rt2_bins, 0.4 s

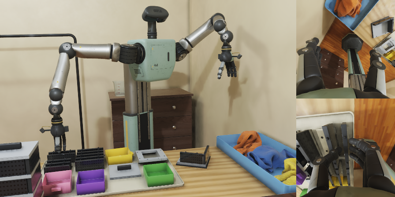R -41 -665 79, 1 0 -100, -83 56 -1, 18, tips 0 -19 145, 23 17 147, 0 17 147, -23 17 146. L 482 202 445, 0 0 -100, 0 -100 0, 126, tips 0 76 145, 23 -74 147, 0 -74 147, -23 -74 147. Base. Camera 1373 -1314 607, -71 68 -17, 69 72 -3

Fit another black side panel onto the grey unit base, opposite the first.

0 128 127 122 128 128 128 255 128 133 128 128 122 128 128 123 128 128 122 129 128 128 128 128 128 128 0 128 128 128 128 128 128 128 128 128 128 128 128 128 128 128
